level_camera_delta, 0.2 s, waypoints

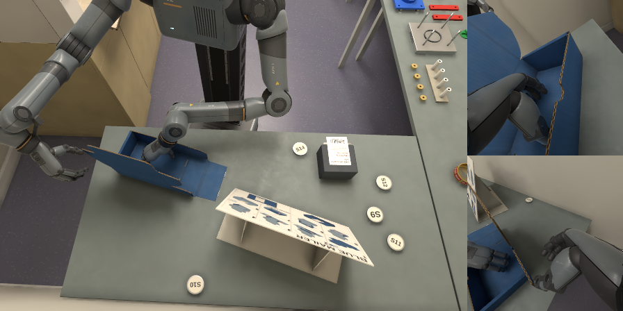R -502 837 361, 45 81 38, 23 30 -92, 42, tips 17 18 123, 26 76 124, 6 76 124, -15 76 121. L -298 1002 436, 2 100 -9, 92 2 38, 83, tips 15 4 123, 28 -95 124, 6 -94 124, -17 -95 121. Base. Camera 1020, -1 91 41, 100 1 0

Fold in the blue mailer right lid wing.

R508532497501501501499t500500500i500500500r500500500 L503515499500500500485t502495501i500501501m500499500r500500500 B500500500
